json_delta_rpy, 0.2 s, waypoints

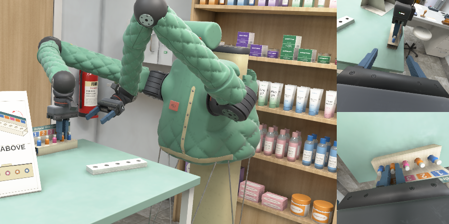R 665 -136 51, 0 -1 -100, 99 14 0, 14. L 500 -156 100, 88 12 -46, 14 -99 -1, 80. Camera 1449 1197 467, -70 -69 -19, -71 70 8

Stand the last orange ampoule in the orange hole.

{"right": {"position": {"x": -0.1, "y": 0.0, "z": -3.6}, "rotation": {"roll": 0.1, "pitch": -0.4, "yaw": 0.0}, "grip": 0.26}, "left": {"position": {"x": -0.2, "y": -0.2, "z": 0.0}, "rotation": {"roll": 0.0, "pitch": -0.1, "yaw": 0.0}}}
